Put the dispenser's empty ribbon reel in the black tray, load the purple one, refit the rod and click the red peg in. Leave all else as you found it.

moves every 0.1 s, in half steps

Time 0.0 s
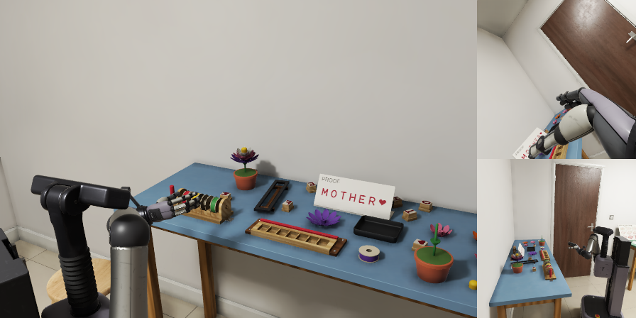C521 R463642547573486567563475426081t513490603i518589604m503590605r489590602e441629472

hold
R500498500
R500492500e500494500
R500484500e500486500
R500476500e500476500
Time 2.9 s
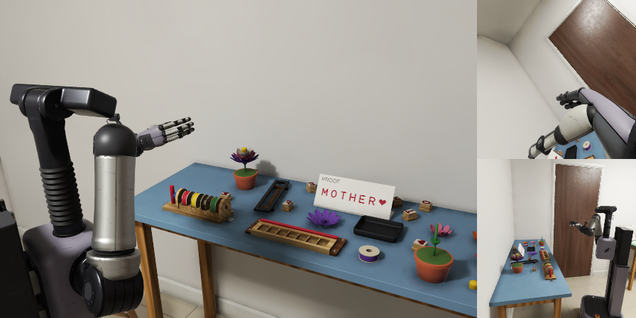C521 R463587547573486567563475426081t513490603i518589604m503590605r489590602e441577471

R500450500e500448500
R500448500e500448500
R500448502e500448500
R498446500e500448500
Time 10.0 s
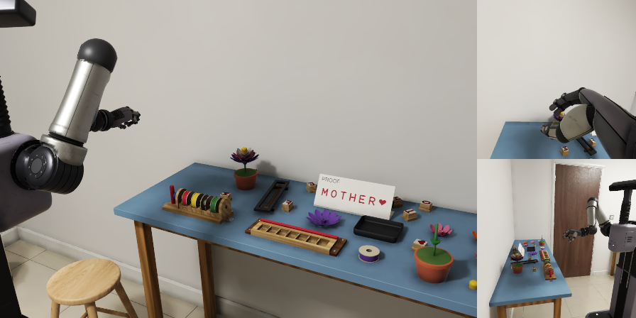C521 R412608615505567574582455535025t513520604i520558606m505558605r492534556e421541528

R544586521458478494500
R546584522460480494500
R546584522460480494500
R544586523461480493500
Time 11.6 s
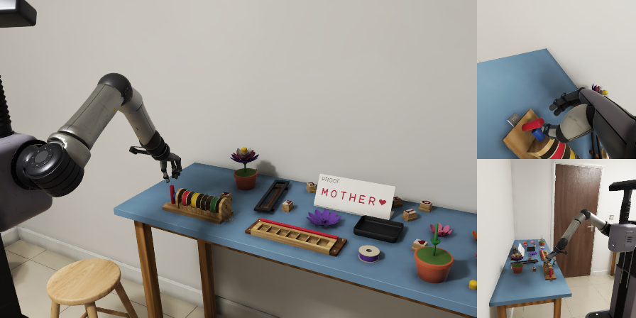C521 R439661627499600501551500586025t513520604i520558606m505558605r492534556e421565552

hold
hold
hold
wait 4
R497496497
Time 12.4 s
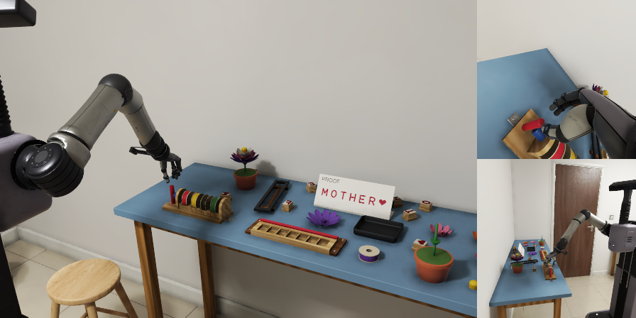C521 R439661627499600500551500586025t513520604i520558606m505558605r492534556e422566552

hold
hold
hold
R497512495
R498526493
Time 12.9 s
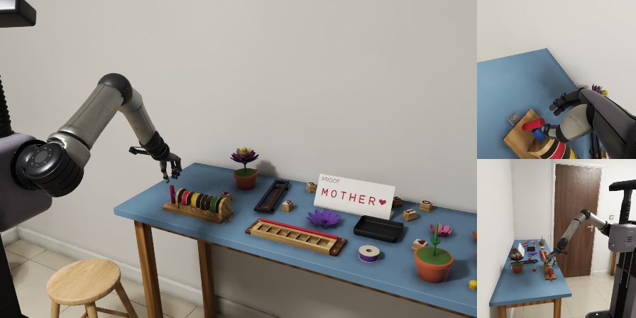C521 R439662627500600500551500586025t513520604i520558606m505558605r492534556e421566552

R498538493
R499538496e497524514
R499536498e510528511
R499532498e515526506
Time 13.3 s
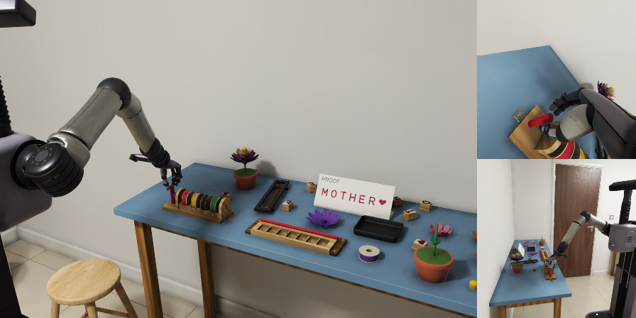C521 R438668626499600500551500586025t513520604i520558606m505558605r492534556e420569555

R498522500e511520505
R498510500
hold
Rt500505500i500495500m500495500
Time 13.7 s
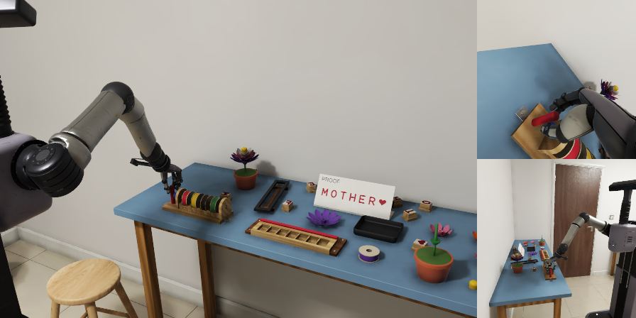C521 R438671626499600500551500586025t513520604i520558606m505558605r492534556e421572555

Rt500506500i500494500
Ri500494500m500494500
Rt500505500i500493500m500494500
Rt500504500i500493500m500494500
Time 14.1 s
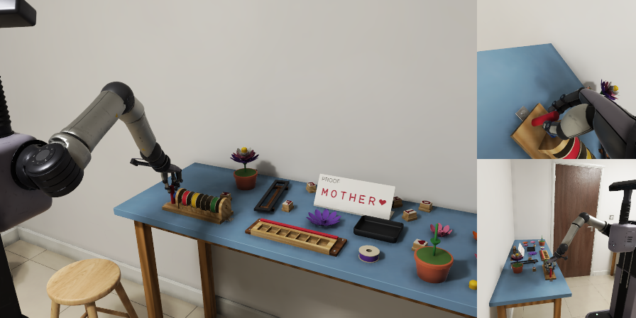C521 R438671626499600500551500586013t513526605i520552606m505552606r492534556e421572555

Rt500504500i500498499m500494500
Rt500503499i500497499m500499499
Rt501508497i499495498m500498498r500500498
Rt501507498
Rt500507498m500496498r500500497
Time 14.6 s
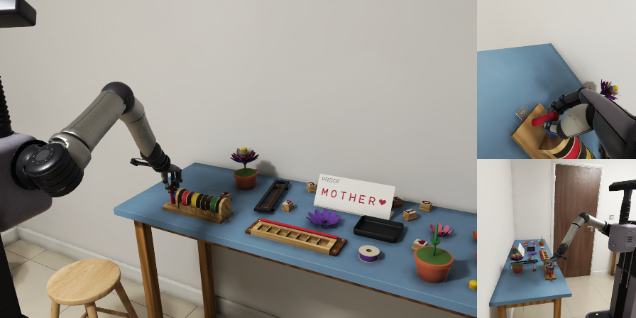C521 R438671626499600500551500586010t513527604i520550606m505550605r492534554e421572555

hold
Ri499494499r500500498
Rt501508498r500500498
hold
Ri499495498r500500498
Rt502512496i499493497m500495498r500501498
Rt502518494i498490496m499492497
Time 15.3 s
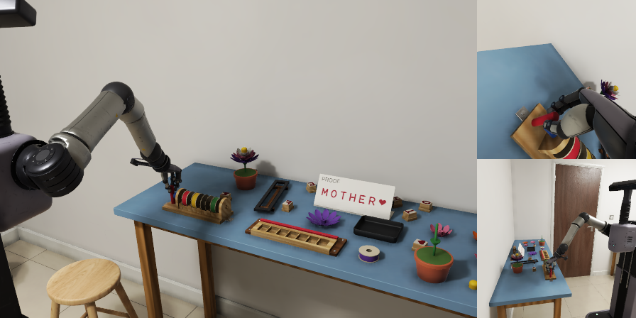C521 R438671626499600500551500586008t513528604i521549606m505549605r492535549e421572555

Rt502520493i498489496m499491496r500501498
Rt502520492i497489496
Rt503520492m500491496
R498494500r499501499
Ri497488495
R498490500
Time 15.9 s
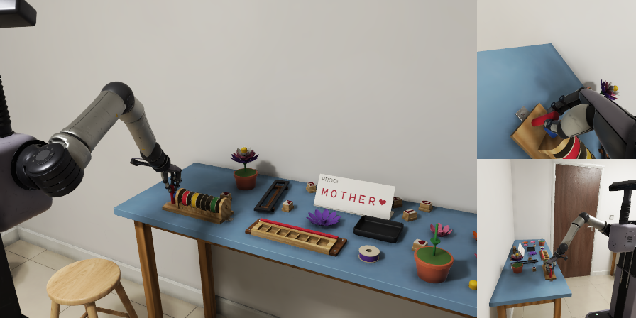C521 R438671626499600500551500586008t513529604i520549606m505549605r491536548e421572555

R499488498t503522491i497487495m500489495r500501499
R499486498
R499486498
R499486498i498486494m499489494
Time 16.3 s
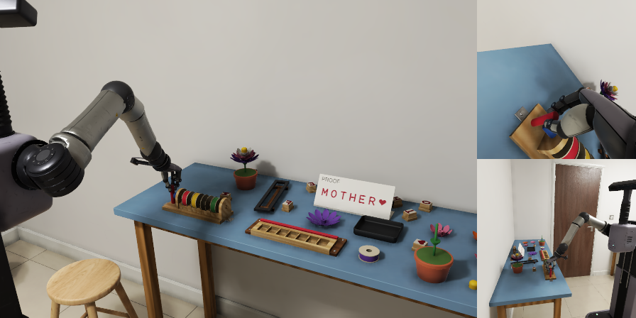C521 R439670626499600500551500586008t513529604i520549606m506549606r491537547e421571555

R497486497
R497488497
R497492497t503519493i497489496m500491496
R498490500t503516494i497491496m500493496
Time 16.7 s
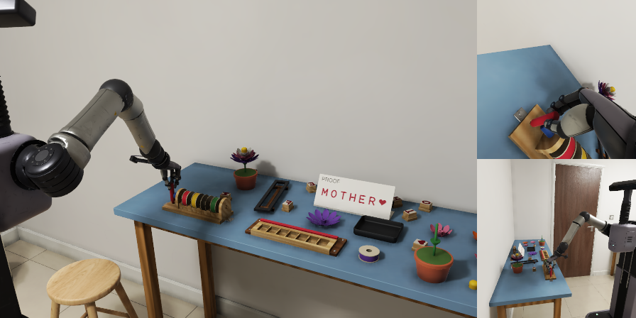C521 R438668626500600500551500586007t513529604i521548606m505549605r491537547e421570555

R498490500
Ri498490496
Rt502516494m500493497
hold
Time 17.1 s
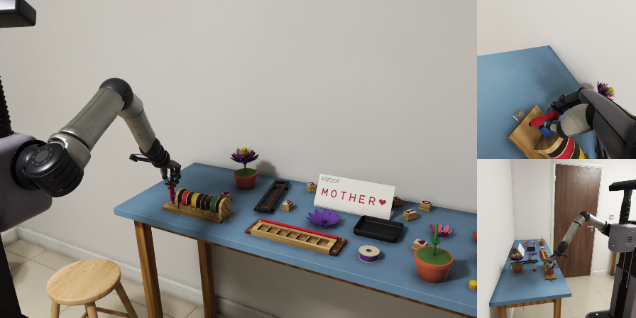C521 R438667626499600500551500586008t513529604i521549606m505549605r491537547e421569554

hold
R496492516t501513496i498491497m500494498
R492486533t501511497m500495498
R488486557t501509497i498492497
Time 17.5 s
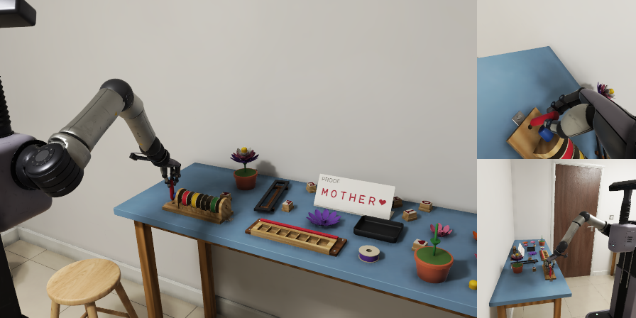C521 R438666628500600500551500586008t513528604i521549606m505549606r491537547e422570554

R487492571t501509497i498493498m500496498
R488500575t501508497
R490508567t501508498i498494498m500497499
R494520544r500499501
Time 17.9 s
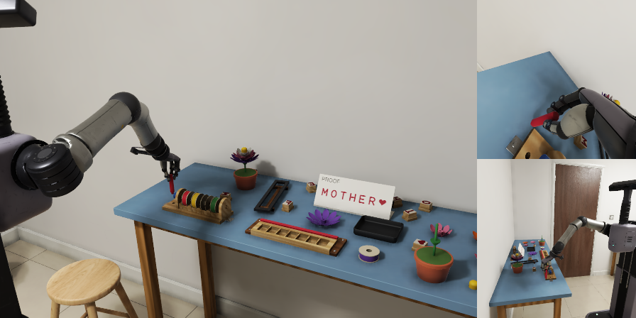C521 R436666641499600500551500586009t513527604i521549606m505549605r491537547e425581557

R495528521
R499522506
R498512501t501509497
R498502500
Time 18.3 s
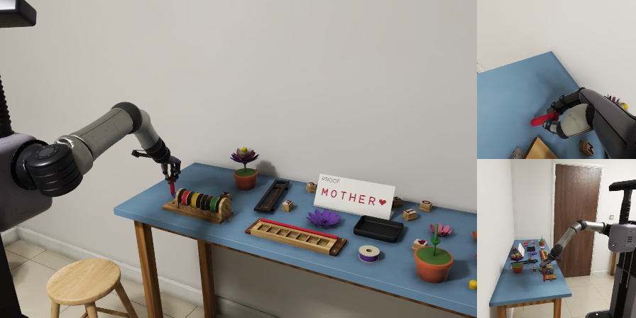C521 R436670643499600500551500586009t513527605i520549606m505549605r491536548e424587559

hold
hold
hold
hold
R499502498500500498500
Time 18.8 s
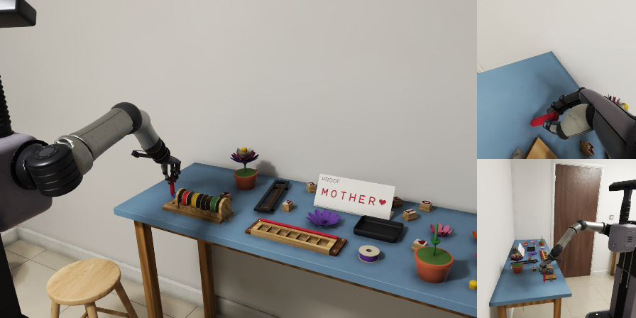C521 R436670643500600500551500586009t513527604i520549606m505549606r491536548e424587559

R499506498
R498510500
R498508500
R500504500
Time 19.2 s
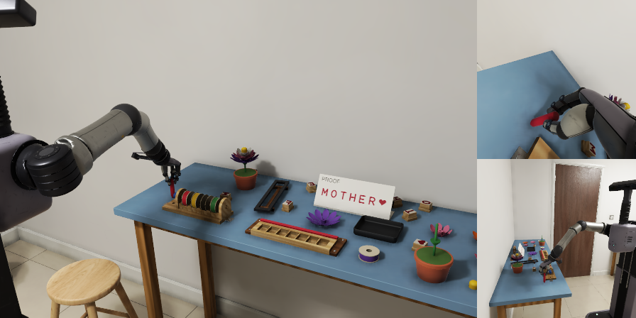C521 R436672643500600500551500586009t513527604i520549606m505549606r491536548e423588559

Rt501506499i499495499m500498499
Rt500502500i500498500m500499500
Rt500499500i500501500m500501500
Rt500498500i500502500m500502500
Rt500497500i500504500m500504500
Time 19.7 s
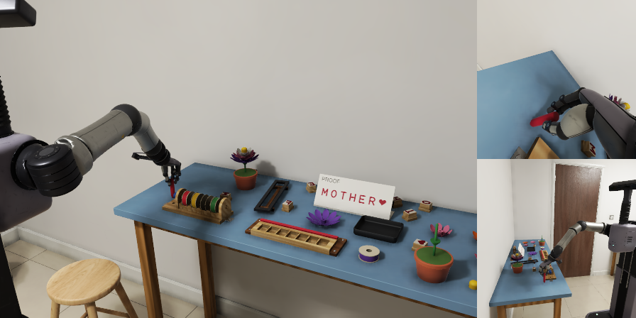C521 R436672644500600500551500586013t513525605i521551606m505551606r491536548e423588559

Rt500496500i500505500m500505500
Rt500493500i499509499m500509500r500499503
Rt500495499r500499504
Rt500497500r500499505
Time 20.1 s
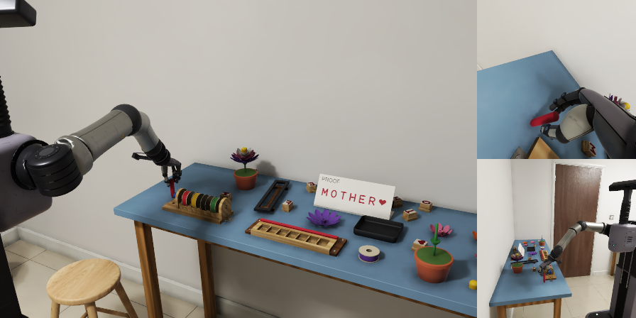C521 R436672644500600500551500586027t513519604i520559605m505559606r491535551e423588559

Rr500499505
hold
hold
hold
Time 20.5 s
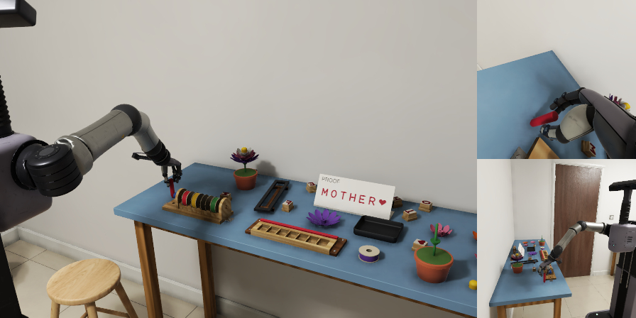C521 R436672644500600500551500586029t513519605i520560605m505560606r491534555e423588559

hold
hold
hold
R499476498r500500501
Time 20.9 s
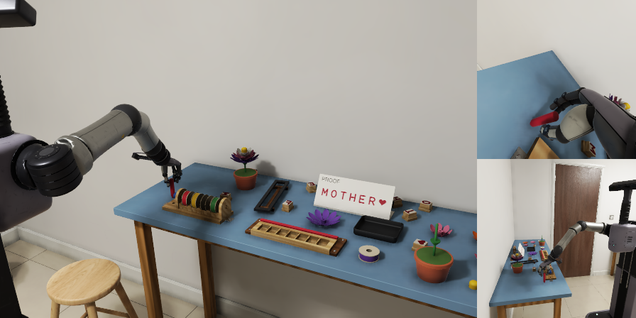C521 R436672644500600500551500586029t513519605i520560605m505560606r491534555e423588559

R497456497500500498500t500497500i500503500m500503500
R495450486509502490500t500496500m500504500
R494462472515504481500i500503500
R497476460520504476500e423428504
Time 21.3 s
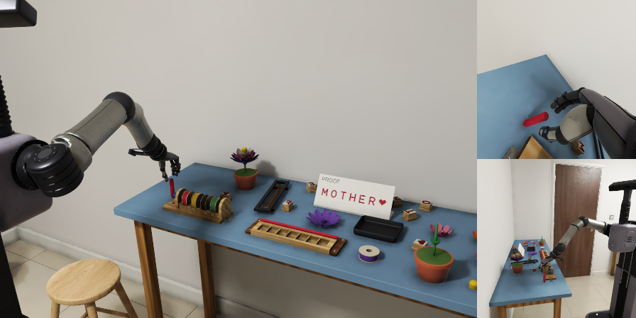C521 R436665641507600506552491585036t513515605i520563605m506564606r491534556e420579559

R501486455521506474500e434446500
R502494451523506473500e470466495
R500498451527506472500e504482493
R495502452530504468500e522496493
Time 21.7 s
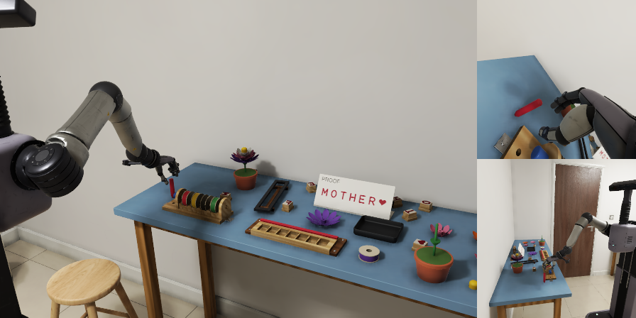C521 R437664633525595519552470580036t513515605i520564605m506564606r491534556e413572558

R493506453530504468500e525512498
R493512453531504466500e524528504
R495516453531504466500e520542509
R495518453530506468500e520552511
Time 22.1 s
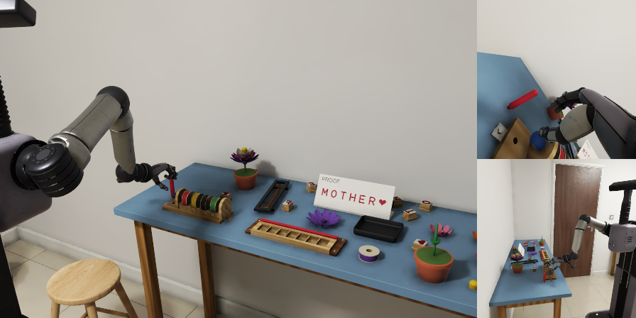C521 R437666625543583535545447572036t513515605i520564605m506564606r491534556e417575558

R497520454528506470500e511560515
R498520458523506473500e505556514
R498516467518504478500e502546511
R499510479512502484500e502536507
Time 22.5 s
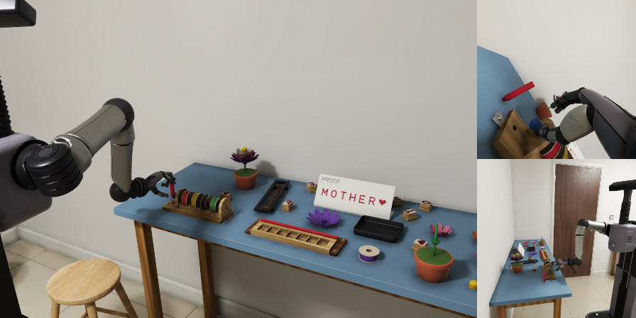C521 R437668619556570544538431562036t513515605i520564605m506564606r491534556e419584560

R498504489
hold
hold
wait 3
R507512506502500500500t500501500i500499500m500499500
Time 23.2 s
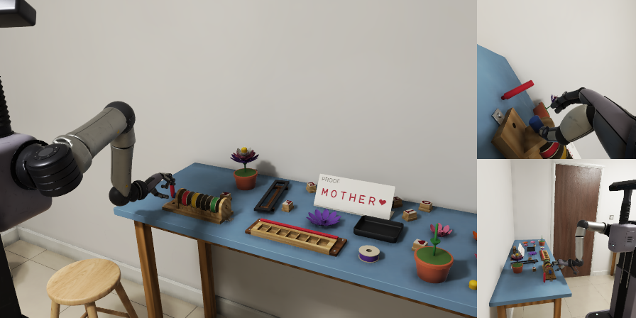C521 R437669618558568545536429561036t513515605i520564605m506564606r491534556e419586561

R516522512
R519530515
R519528515
R518526512
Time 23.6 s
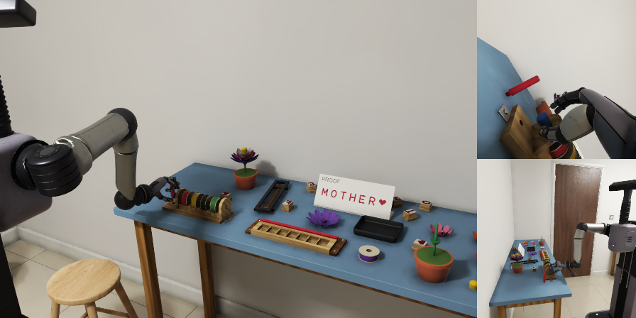C521 R440674621558568546536429560035t513516605i520563605m505563606r491534556e420591561

R516520512
R511512507
hold
hold
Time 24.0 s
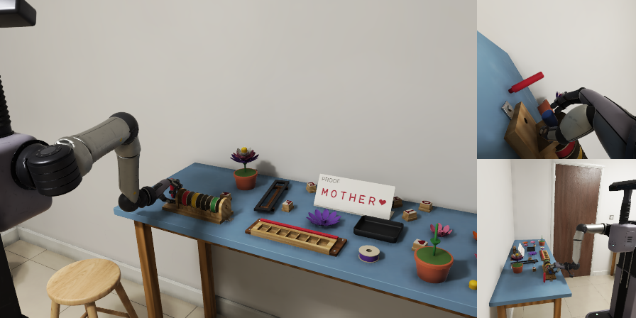C521 R442676622557568546536429560035t513516605i520563605m505563606r491534556e420594561

Rt500505500i500496500m500495500
Ri500495500m500494500
Rt500506500i500495500m500494500
Rt500505500i500495500m500494500
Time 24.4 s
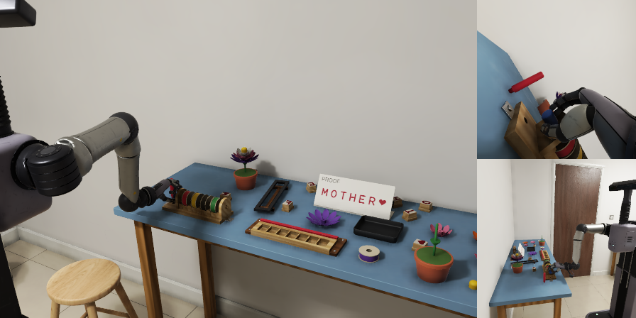C521 R442676622557568546536429560024t513521605i520558605m505557606r491534556e420594561

Rt500505500i500495500m500494500
Rt500505500i500495500m500494500
Rt500500499i500495500m500499499
Rt500506498i500498499m500496498r500500499
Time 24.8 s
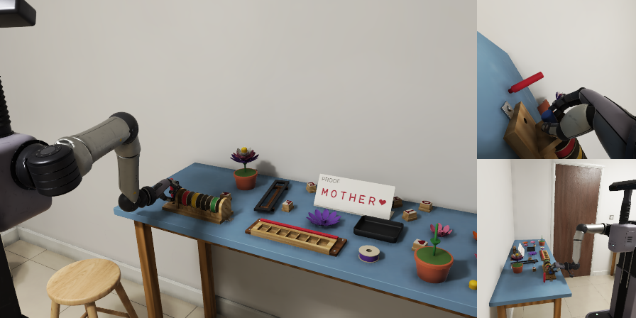C521 R442676622558568546536429560019t513522605i520554606m506554606r491534556e420594561

Rt501515496i499495498m499493497r500500498
Rt502522493i499492497m499489496r500500497
Rt502522492i499490497m499489495
Rm500488495r500500498
Rr500500498
